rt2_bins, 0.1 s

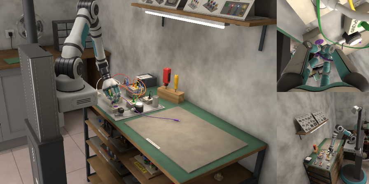R 401 159 76, 11 -54 -84, 19 -82 55, 12, tips 0 -12 143, -1 -2 140, 16 -5 141, 11 6 135, -1 8 139. Base. Camera -358 -1290 817, 50 78 -38, 85 -53 2

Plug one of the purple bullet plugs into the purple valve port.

0 128 128 126 128 128 128 255 128 128 128 128 128 128 126 126 127 129 127 127 131 129 129 128 128 128
